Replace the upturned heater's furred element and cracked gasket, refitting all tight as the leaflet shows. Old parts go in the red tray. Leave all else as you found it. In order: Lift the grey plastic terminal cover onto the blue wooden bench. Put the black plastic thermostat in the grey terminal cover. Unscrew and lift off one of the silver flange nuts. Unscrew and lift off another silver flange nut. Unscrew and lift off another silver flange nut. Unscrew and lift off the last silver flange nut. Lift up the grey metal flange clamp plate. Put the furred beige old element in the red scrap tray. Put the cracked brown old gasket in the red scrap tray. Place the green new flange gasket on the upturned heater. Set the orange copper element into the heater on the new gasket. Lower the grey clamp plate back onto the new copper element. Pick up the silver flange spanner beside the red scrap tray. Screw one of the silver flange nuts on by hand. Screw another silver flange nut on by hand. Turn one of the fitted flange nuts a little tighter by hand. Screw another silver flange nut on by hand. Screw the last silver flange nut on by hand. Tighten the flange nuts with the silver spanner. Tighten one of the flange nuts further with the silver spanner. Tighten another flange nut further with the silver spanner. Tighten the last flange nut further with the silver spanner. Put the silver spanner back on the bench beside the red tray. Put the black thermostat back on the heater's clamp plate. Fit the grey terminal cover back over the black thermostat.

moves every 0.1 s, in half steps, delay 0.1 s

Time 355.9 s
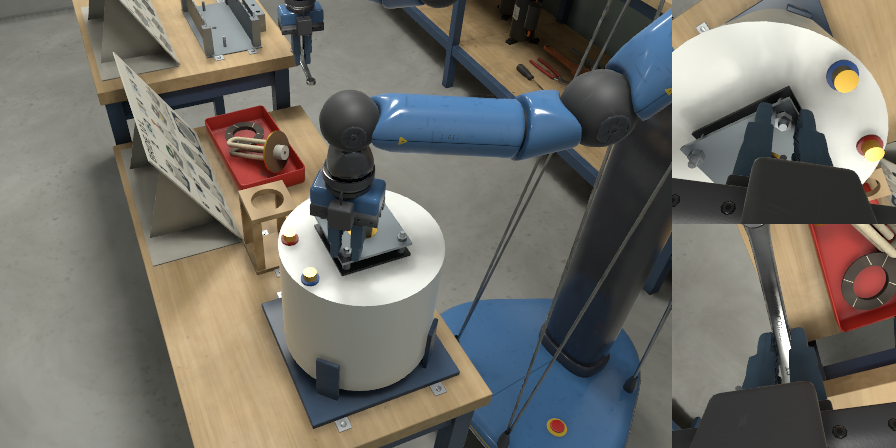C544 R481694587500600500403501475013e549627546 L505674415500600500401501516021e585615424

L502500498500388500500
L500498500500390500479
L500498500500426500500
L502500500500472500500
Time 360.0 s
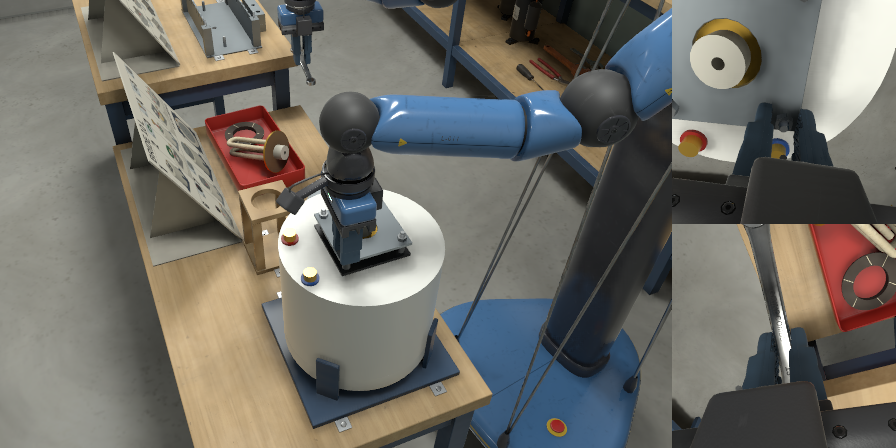C544 R481694587500600500403501475013e549627546 L505674415500600500538500407021e585615424

L500498500500390500500
L500500500500388500500
L500500500500388500500
L502500500500388500500
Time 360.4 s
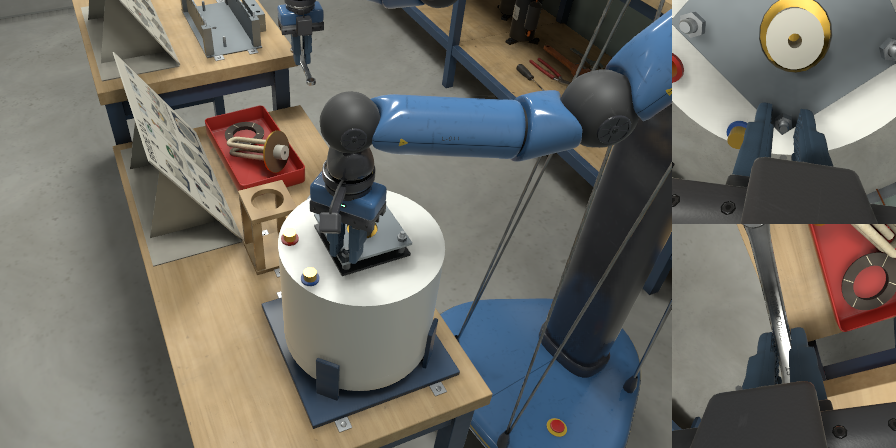C544 R481694587500600500403501475013e549627546 L505674415500600500594500466021e585616424

L502498500500388500500
L502498500500388500500
L500500500500388500500
L500500500500388500500
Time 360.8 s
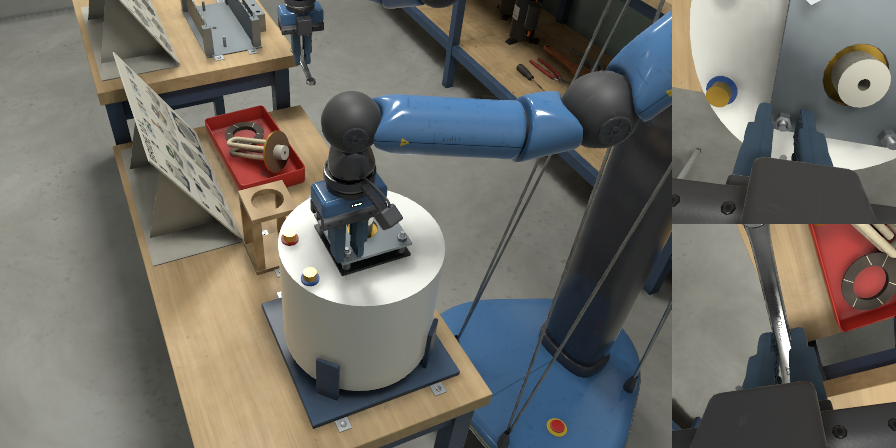C544 R481694587500600500403501475013e549627546 L506674415500600500587500549021e585616424

L500498500500386500500
L500500500500386500500
L500500500500388500500
L502500500500388500500
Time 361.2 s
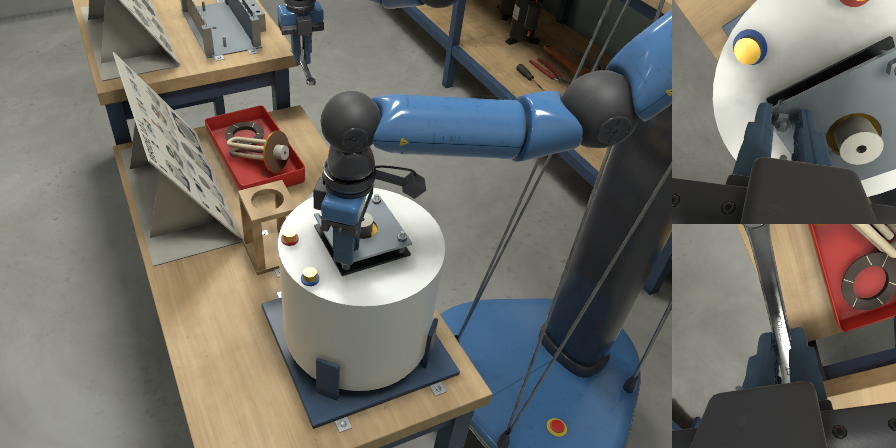C544 R481694587500600500403501475013e549627546 L505674415500600500518500598021e585616424

L502500500502388500500
L500500500502388500500
L500498498500388500500
L502498500500386500500
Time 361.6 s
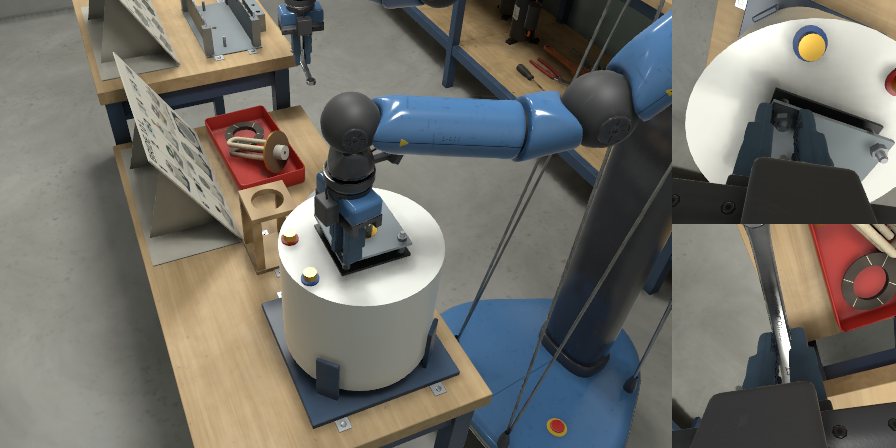C544 R481694587500600500403501475013e549627546 L505674415500600500436500577021e585616424

L502500500500386500500
L500500500500388500500
L500498500500388500500
L500498500500388500500
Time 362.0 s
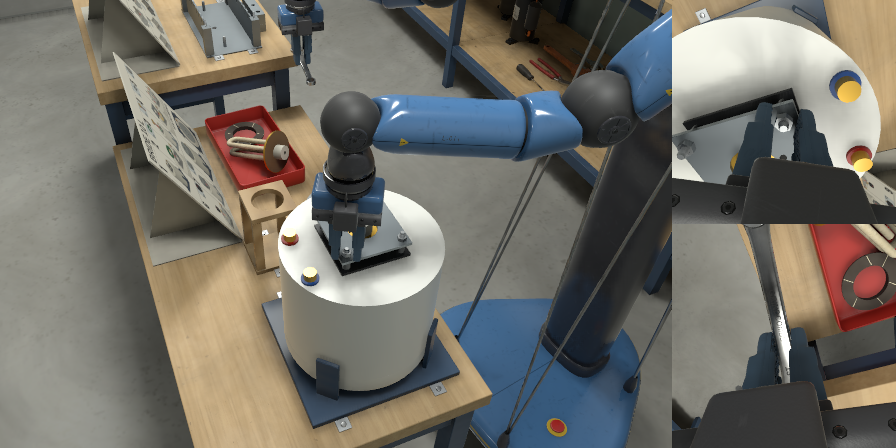C544 R481694587500600500403501475013e549627546 L506674415500600500400500501021e585616424

L500500500500388500500
L500500500500394500479
L500500500500434500500
L502498500500476500500
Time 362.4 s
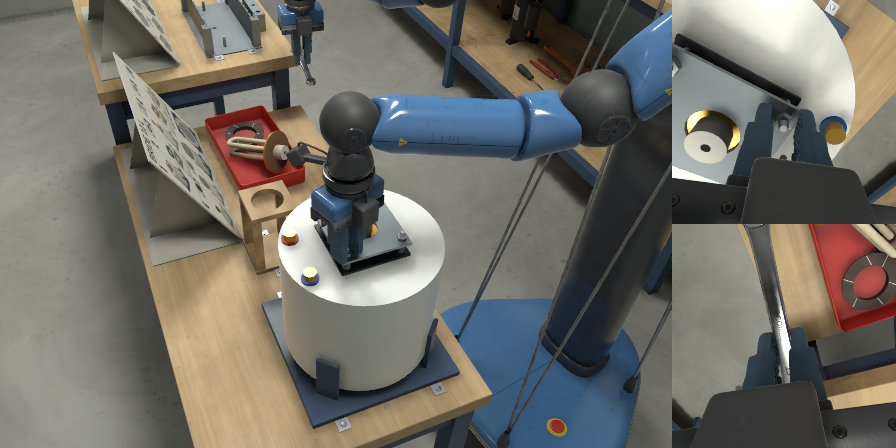C544 R481694587500600500403501475013e549627546 L505674415500600500430500429021e585616424

L502498500
hold
hold
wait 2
L502498500500550502500
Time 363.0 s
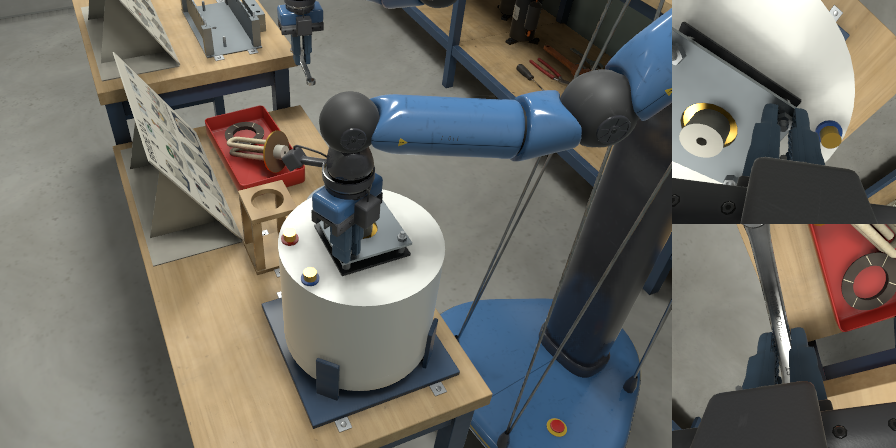C544 R481694587501600500403501475013e549627546 L505674415500600500433500426012e585616424

L502498500500598502500
L502498500500612500500
L502500500500612500500
L500500500500612500500
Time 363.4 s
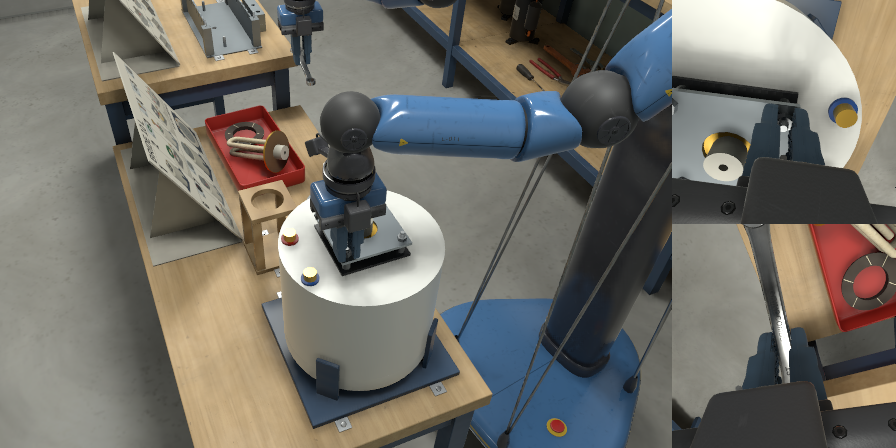C544 R481694587501600500403501475013e549627546 L505674415500600500403500476012e585616424

L500500500500612500500
L500498500500612500500
L500498500500612500500
L500498500500614500500
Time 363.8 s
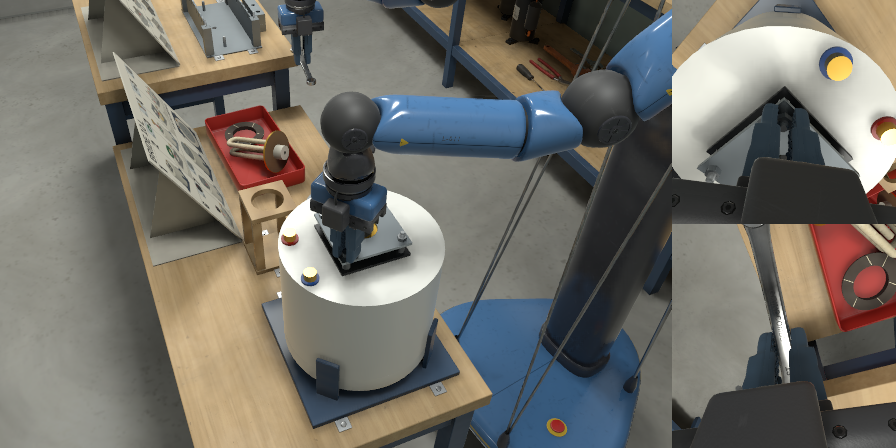C544 R481694587500600500403501475013e549627546 L506674415500600500419500558012e585616424

L500498500500614500500
L500498500500612500500
L500498500500612500500
L500498500500614500500
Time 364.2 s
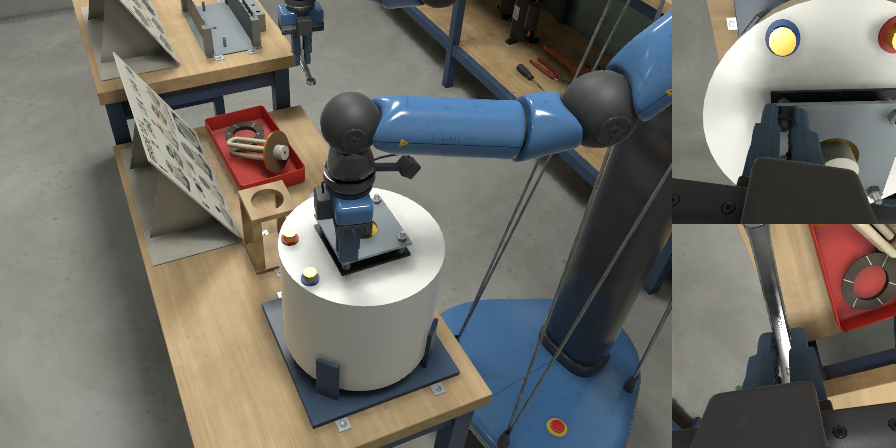C544 R481694587500600500403501475013e549627546 L506674415500600500492500600012e585616424

L500498500500614500500
L500498500500612500500
L500498500500612500500
L500498500500614500500
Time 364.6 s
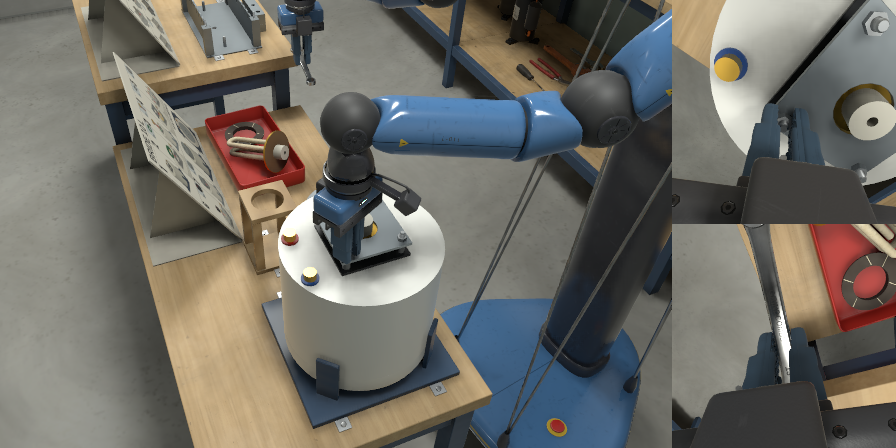C544 R481694587500600500403501475013e549627546 L506674415500600500572500570012e585616424

L500498500500614500500
L500500502500612500500
L500500502500612500500
L500500502500614500500
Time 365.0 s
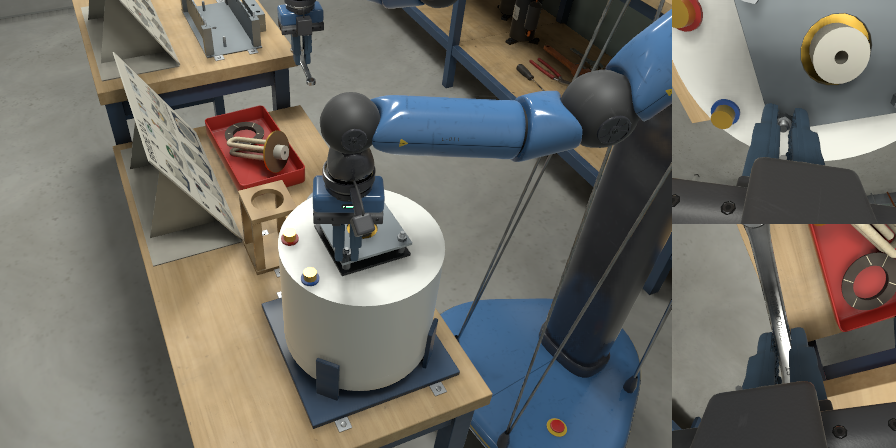C544 R481694587500600500403501475013e549627546 L505674415500600500600500490012e585616424

L502500500500614500500
L502498500500612500500
L502498500500604500500
L502498500500564500500
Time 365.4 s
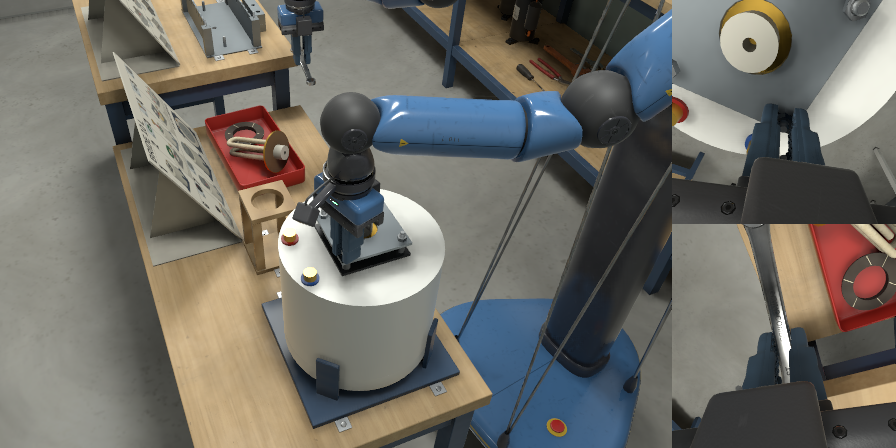C544 R481694587501600500403501475013e549627546 L505674415500600500556500417012e585616424

L502498500500522500510
L502498500500504500509
hold
hold
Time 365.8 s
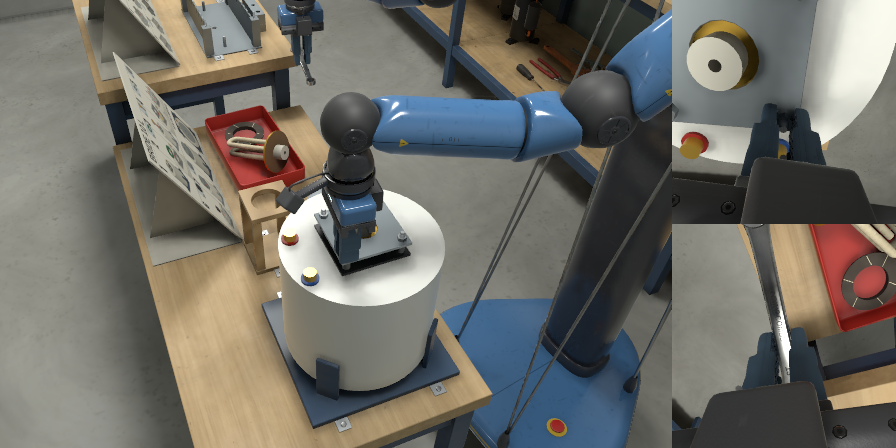C544 R481694587501600500403501475013e549627546 L505674415500600500530500405020e585616424

L500500500500492500500
L500500500500450500500
L500500500500408500500
L500500500500390500500
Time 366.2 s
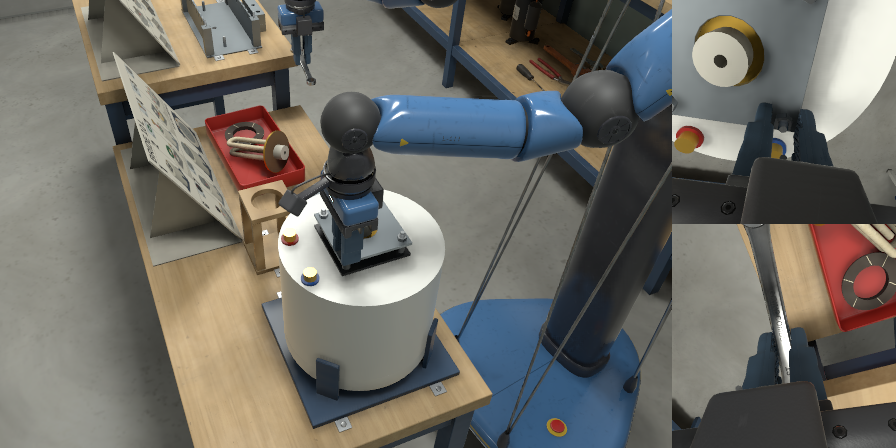C544 R481694587500600500403501475013e549627546 L506674415500600500545500411021e585616424

L500500500500388500500
L502498500500388500500
L502498500500388500500
L500500500500388500500
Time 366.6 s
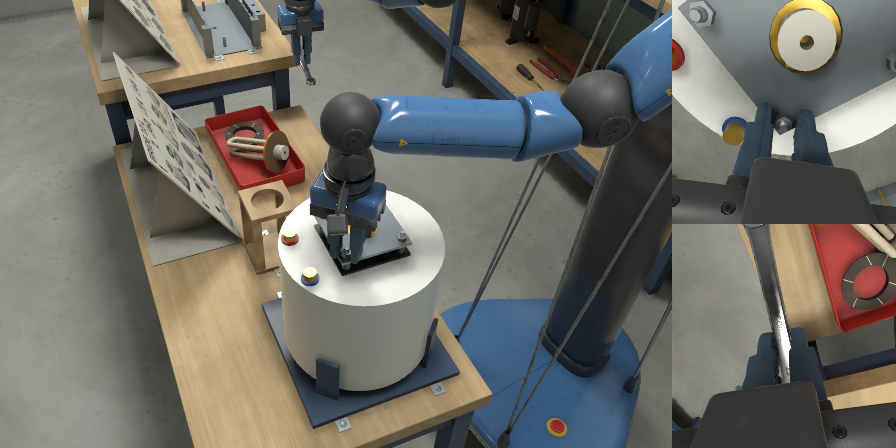C544 R481694587500600500403501475013e549627546 L505674415500600500597500476021e585616424

L500500500500388500500
L500500500500386500500
L502500500500386500500
L502498500500388500500
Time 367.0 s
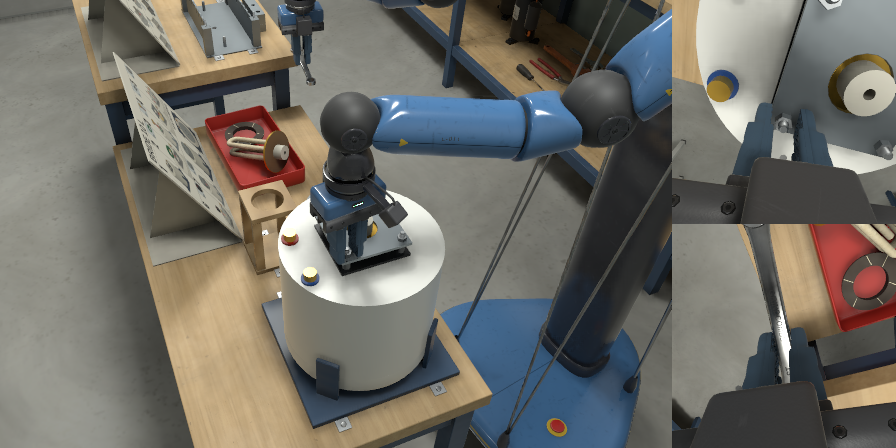C544 R481694587500600500403501475013e549627546 L505674415500600500581500559021e585616424

L500498500500388500500
L500500500500388500500
L500500500500386500500
L500500500500388500500
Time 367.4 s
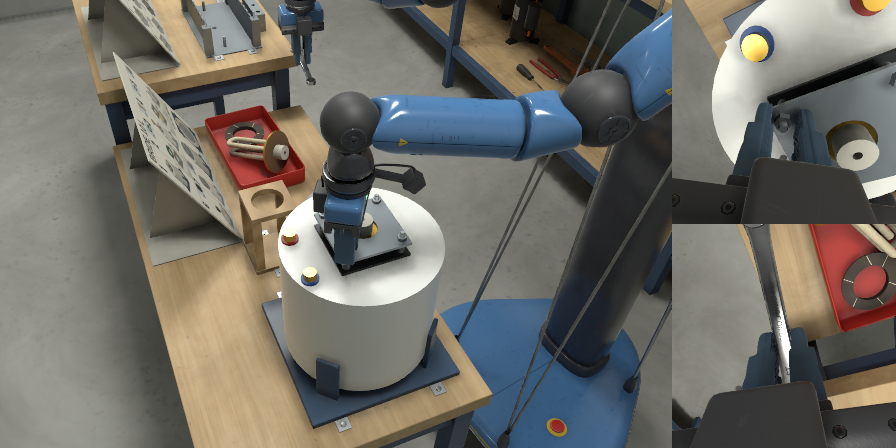C544 R481694587500600500403501475013e549627546 L505674415500600500507500600021e585616424

L500498500500388500500
L502498500500386500500
L502498500500386502500
L500500500500388502500
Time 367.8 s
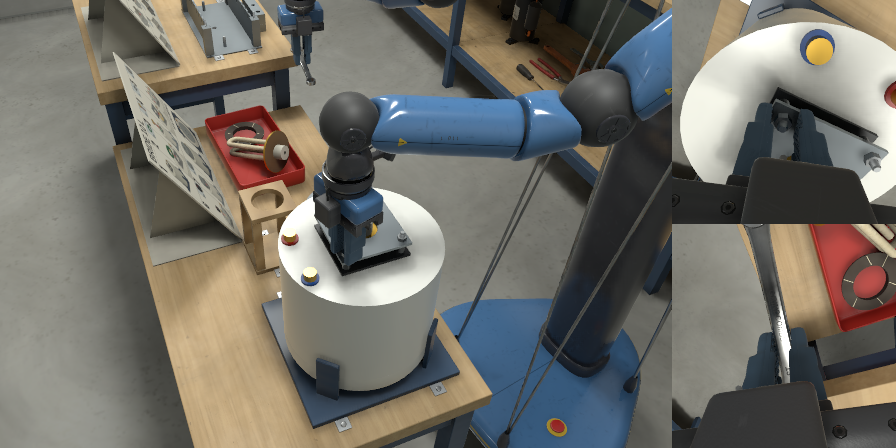C544 R481694587500600500403501475013e549627546 L505674415500600500428501570021e585615424

L500500500500388500500
L502500500500388500500
L502500500500388500500
L500500500500386500500
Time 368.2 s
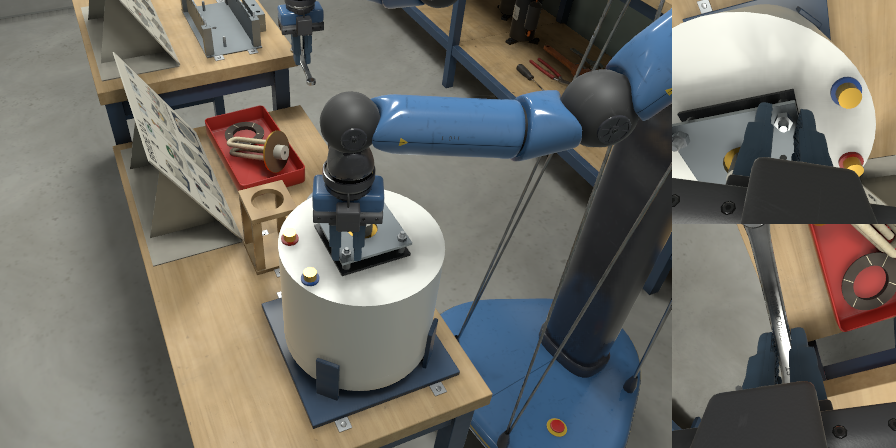C544 R481694587500600500403501475013e549627546 L506674415500600500400500490021e585616424

L500498500500394500479
L500498500500436500500
L500500500500478502500
hold
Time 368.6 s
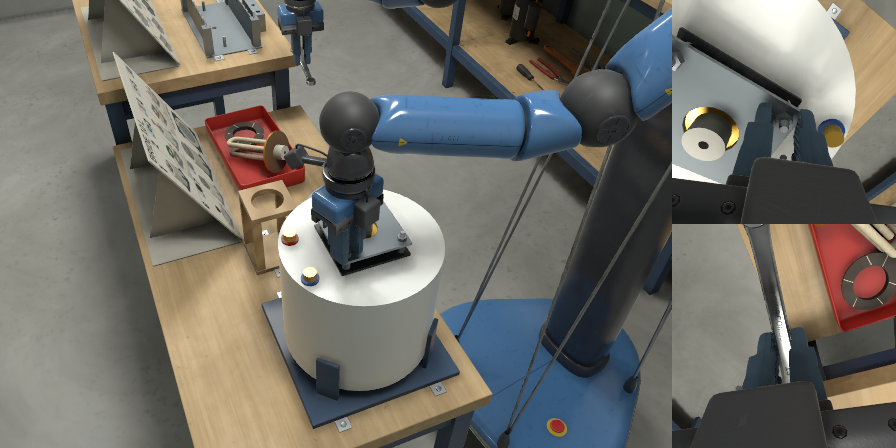C544 R481694587500600500403501475013e549627546 L506674415500600500431500427021e585615424

L502500500500500500500
hold
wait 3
L502500500500548500500
L502500500500596500500
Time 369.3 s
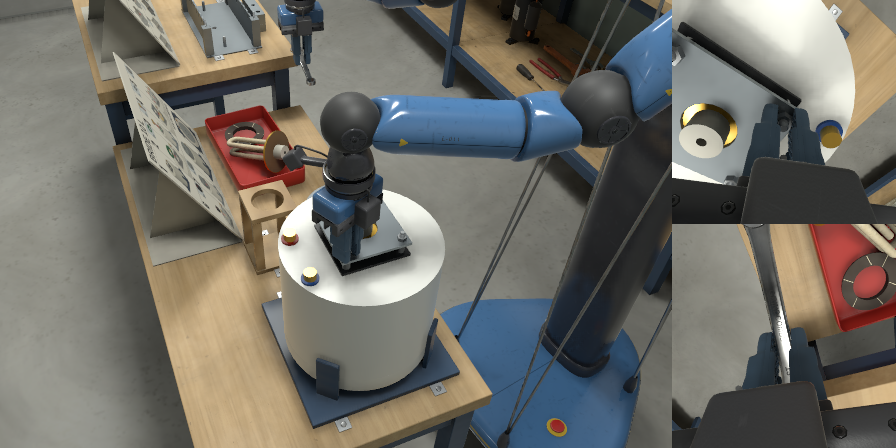C544 R481694587500600500403501475013e549627546 L505674415500600500433500426012e585616424

L502500500500610500500
L502500500500612500500
L502500500500614500500
L500500500500614500500
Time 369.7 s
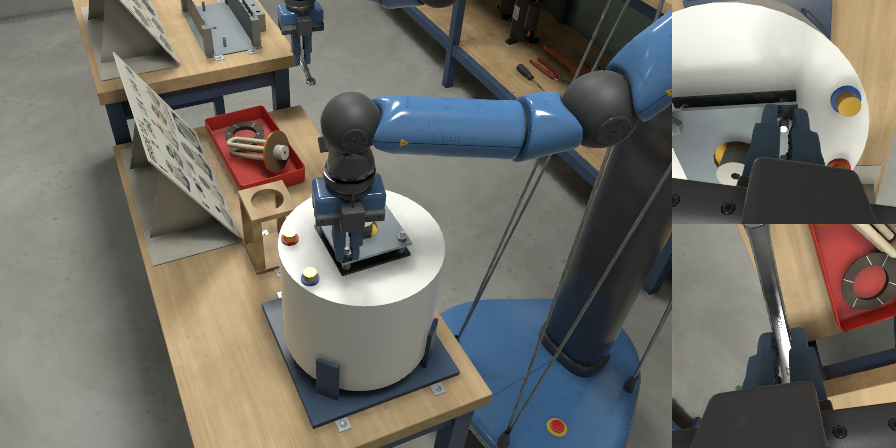C544 R481694587500600500403501475013e549627546 L505674415500600500400500497012e585616424

L500500500500612500500
L500500500500612500500
L500500500500612500500
L500500500500614500500
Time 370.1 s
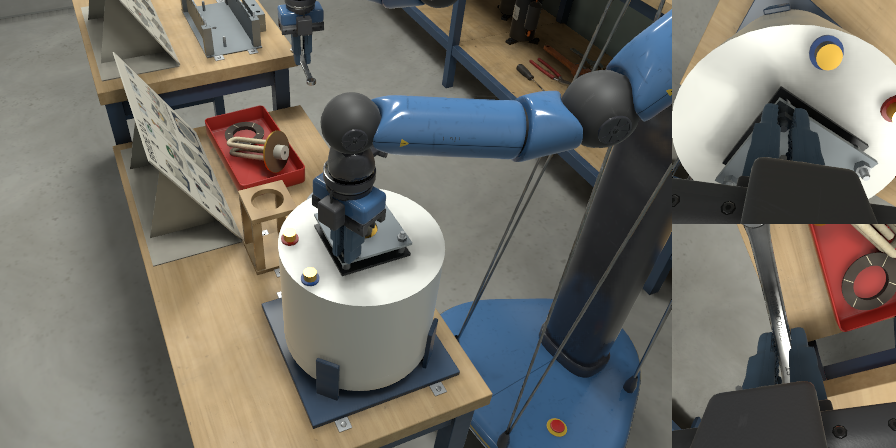C544 R481693587500600500403501475013e549627546 L506674415500600500433500574012e585616424

L500500500500614500500
L500500500500612500500
L500500500500614500500
L500500500500614500500
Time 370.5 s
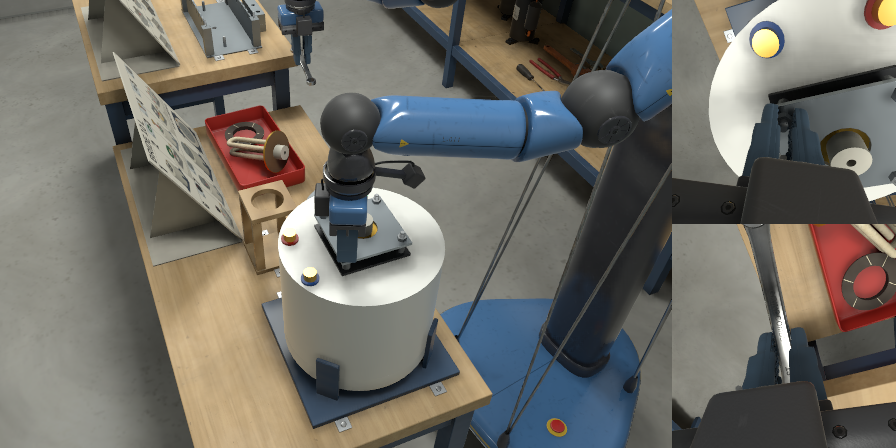C544 R481693587500600500403501475013e549627546 L506674415500600500514500599012e585616424

L500500500500612500500
L500500500500612500500
L500500502500614500500
L500500502500612500500
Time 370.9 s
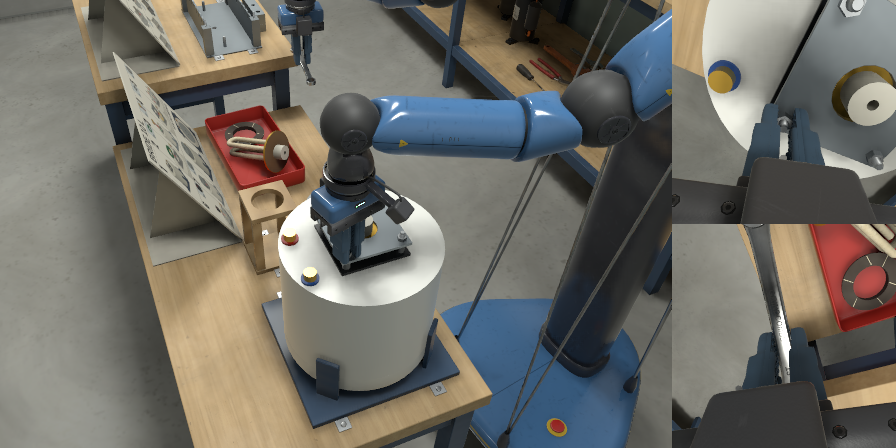C544 R481694587500600500403501475013e549627546 L506674415500600500585500553012e585616424

L500500502500612502500
L500500502500614500500
L500500502500614500500
L502500502502612500500
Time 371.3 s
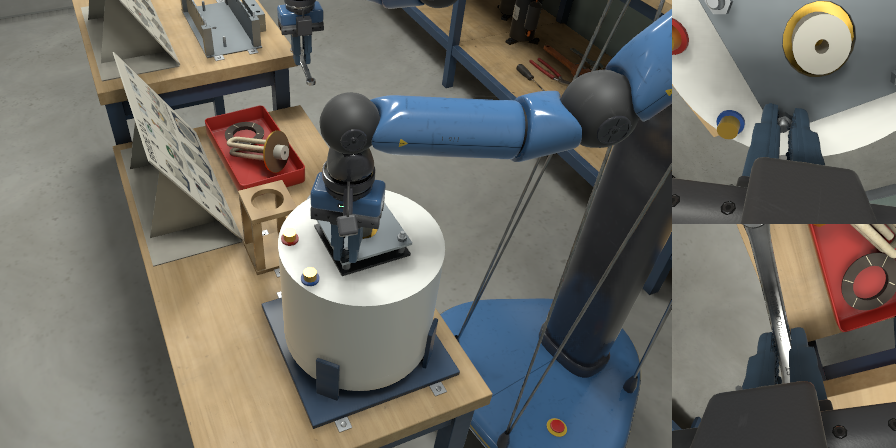C544 R481693587500600500403501475013e549627546 L505675415500600499595500469012e585616424

L502500502502612500500
L502500502502606500500
L502500502502564500500
L502500500500522500510
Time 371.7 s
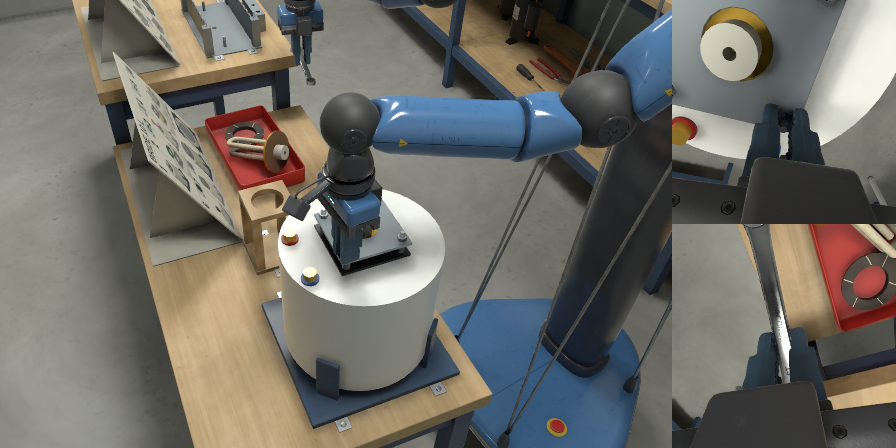C544 R481694587501600500403501475013e549627546 L505675415500600500539500408012e585616424

L502500500500504500509
hold
hold
hold
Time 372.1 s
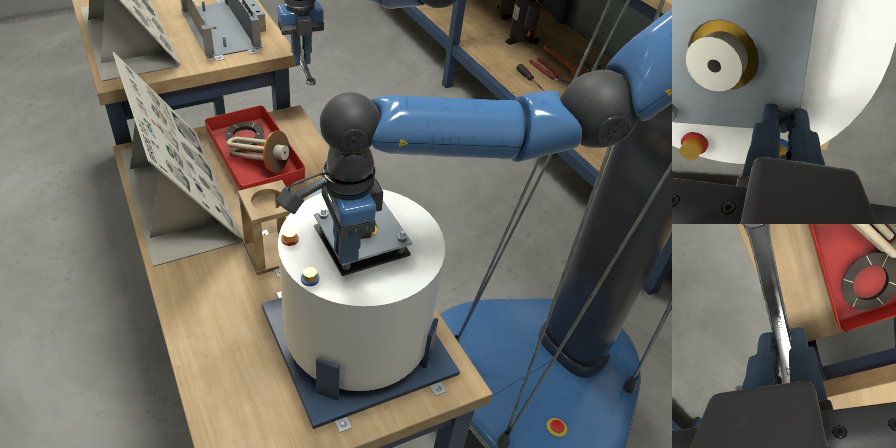C544 R481694587500600500403501475013e549627546 L505675415500600499530499405015e585616424

L500498500
L500498500502492500500
L500498500502452500500
L500500500500408500500
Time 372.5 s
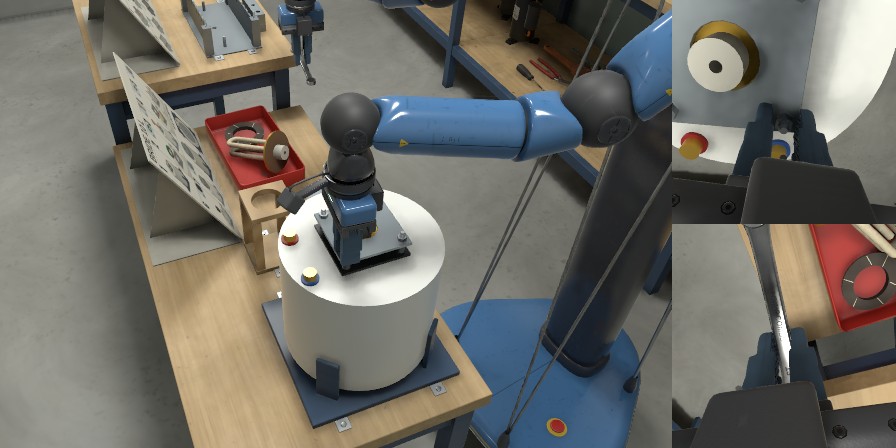C544 R481694587500600500403501475013e549627546 L506675415500600500532500405021e585616424

L500500500500390500500
L502500500500388500500
L502498500500388500500
L500498500500386500500
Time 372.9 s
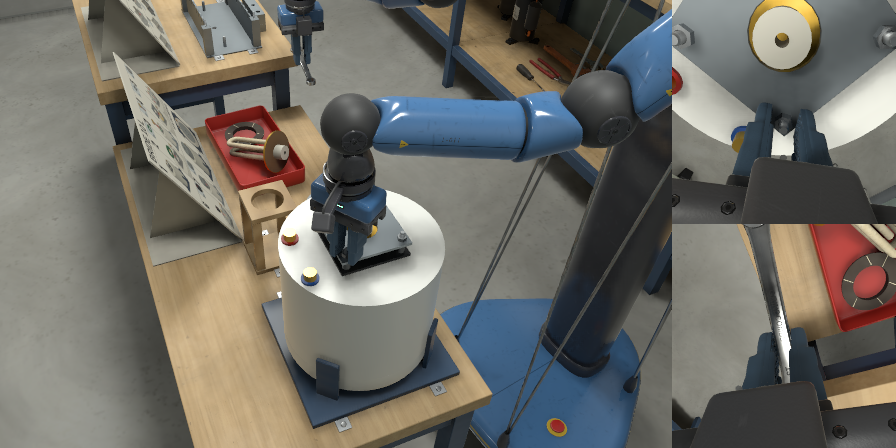C544 R481694587500600500403501475013e549627546 L505675415500600500589500455021e585616424

L500500500500388500500
L500500500500388498500
L502500500500386498500
L500498500500388500500
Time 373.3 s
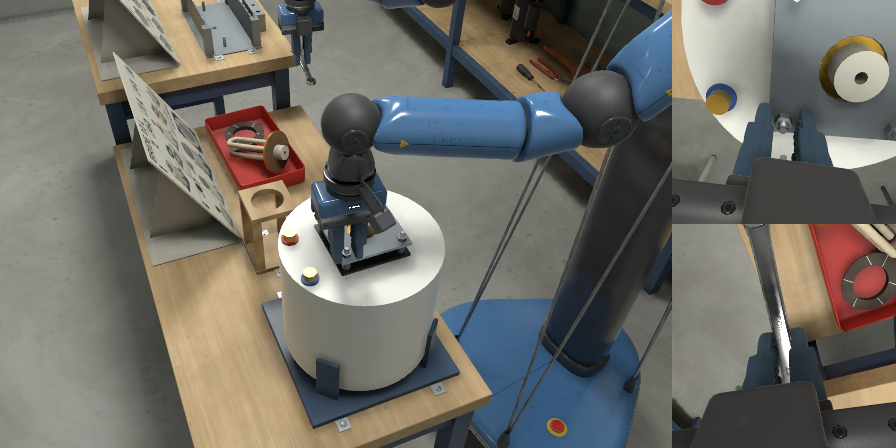C544 R481694587500600500403501475013e549627546 L506675415500600500592500540021e585616424

L500498500500388500500
L500500500500388500500
L502500500500386500500
L502500500500386500500
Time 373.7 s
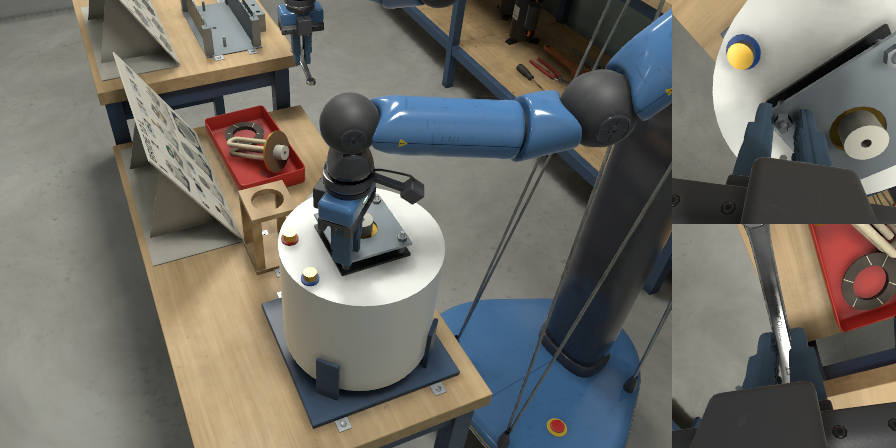C544 R481694587500600500403501475013e549627546 L505675415500600500529500596021e585616424

L500498500500388500500
L500498500500388500500
L500500500500388500500
L502500500500388500500
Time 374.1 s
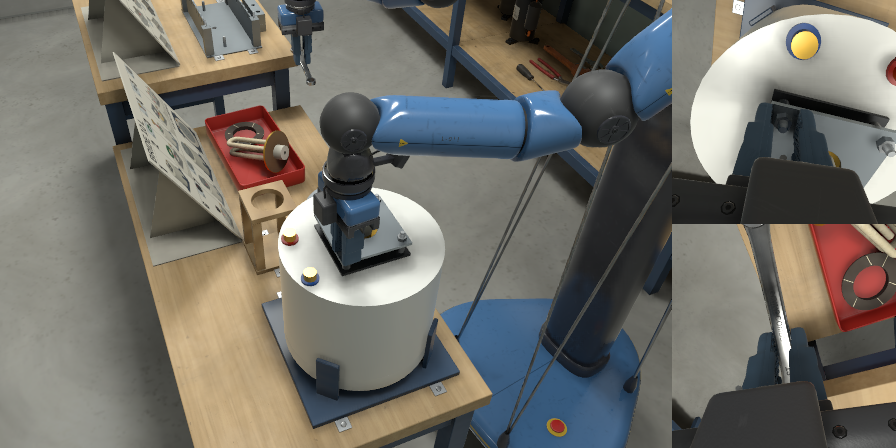C544 R481694587500600500403501475013e549627546 L505674415500600500445500583021e585616424

L502498500500388500500
L500500500500388500500
L500500500500386500500
L500498500500386500500
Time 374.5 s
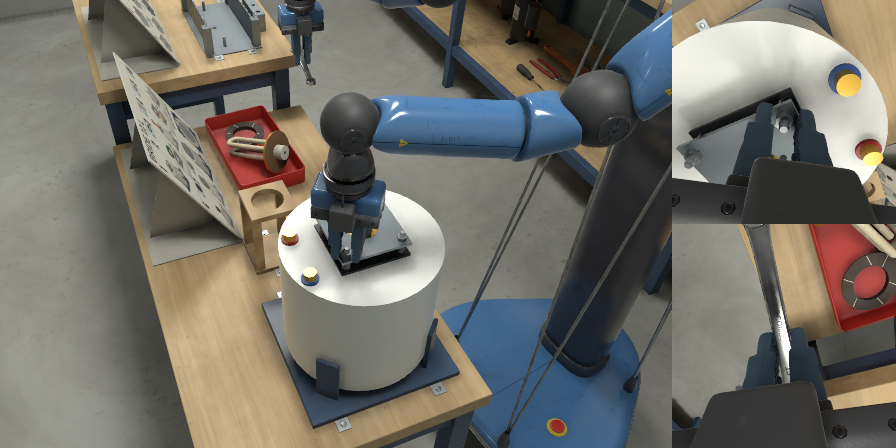C544 R481694587500600500403501475013e549627546 L506675415500600500401500512021e585616424

L500498500500388500500
L500500500500396500479
L502500500500434500500
L502500500500476502500
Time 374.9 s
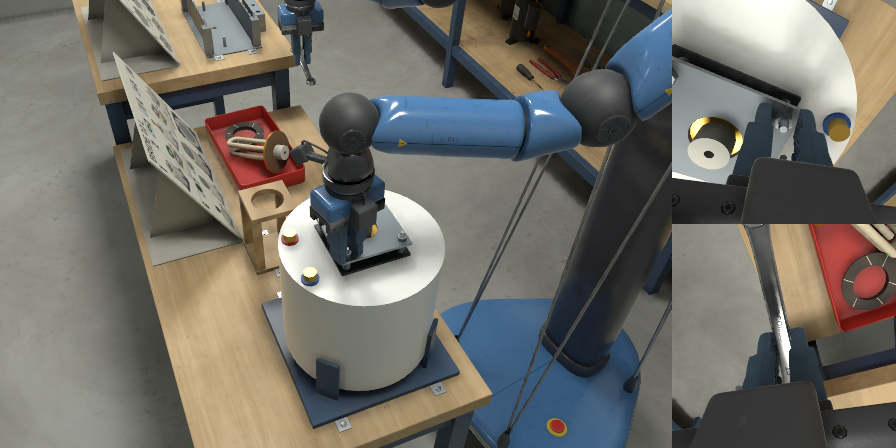C544 R481694587500600500403501475013e549627546 L505675415500600500425500433021e585615424

hold
hold
hold
hold
hold
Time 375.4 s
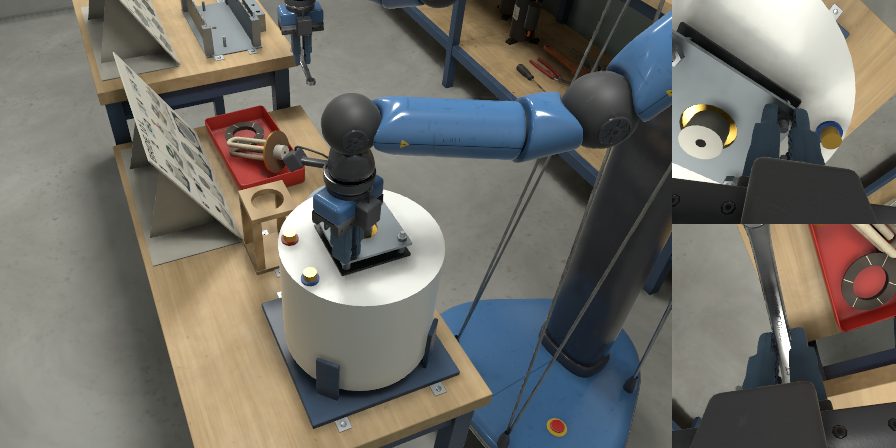C544 R481694587500600500403501475013e549627546 L505675415499600500433500426012e585616424

L502500500500544498500
L502500500500588500500
L502500500500602500500
L502500500500602500500
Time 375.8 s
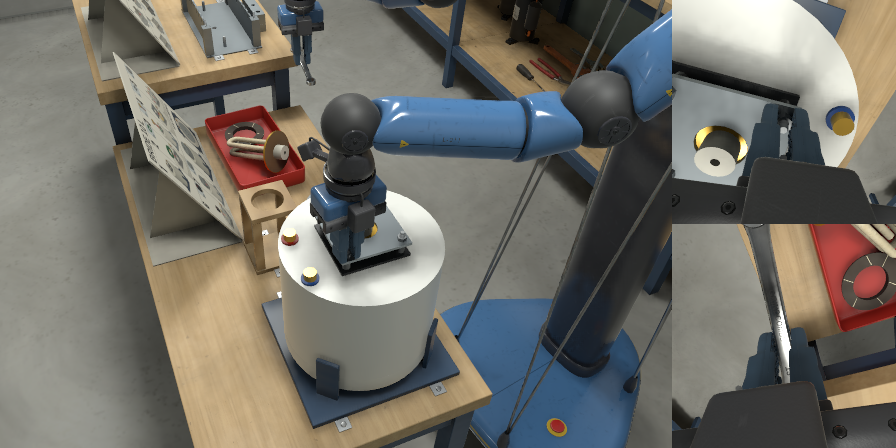C544 R481694587500600500403501475013e549627546 L505675415500600500408500461012e585616424

L500500500500600500500
L500500500498600500500
L500500500500602500500
L500500500500602500500
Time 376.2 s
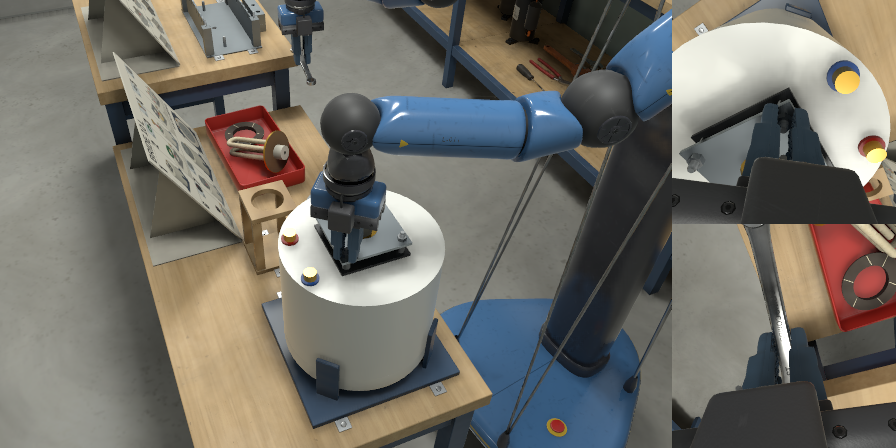C544 R481693587500600500403501475013e549627546 L506675415500600500407500537012e585616424

L500500500500602500500
L500500500500602500500
L500500500500602500500
L500500500500604500500
